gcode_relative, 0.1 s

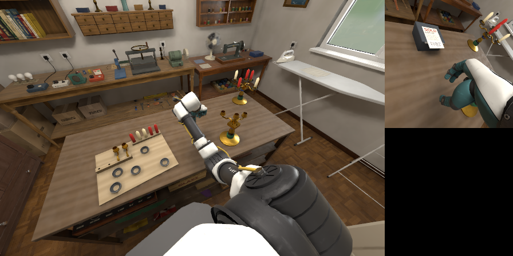R 517 -448 155, 1 1 -100, 44 -90 0, 39, tips 15 20 125, 24 74 126, 6 74 126, -10 40 66, -21 39 60. Base. Head -37 46. Camera 53 -63 696, 55 -42 -72, -61 -79 -1

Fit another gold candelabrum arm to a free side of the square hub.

G91 G1 X0.8 Y1.7 Z0.3 A-0.2 B0.1 C0.0 S39.1
M100 (base) 4.9 15.0 2.8
